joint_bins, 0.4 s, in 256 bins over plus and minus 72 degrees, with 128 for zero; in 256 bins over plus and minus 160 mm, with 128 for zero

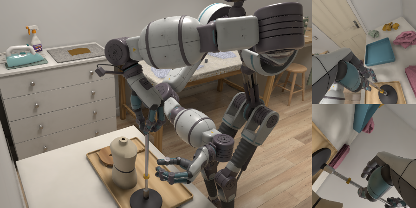R joints 71 -11 -93 85 -40 -89 -2, 629 352 177, 87 -49 1, 49 87 0, 32, tips 21 32 153, 30 84 155, 6 84 154. L joints 140 41 -125 96 102 -110 166, 679 328 345, 1 -1 -100, 51 -86 1, 3, tips 22 -45 153, 34 -66 155, 9 -72 155. Torso joints 497. Camera 976 1015 833, -38 -79 -48, -91 42 3

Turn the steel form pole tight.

128 128 128 128 128 128 128 69 128 128 128 128 128 128 128 128 128 136 139 126 153 92 146 73 0 128 123 127 127 130 128 128 130 127 127
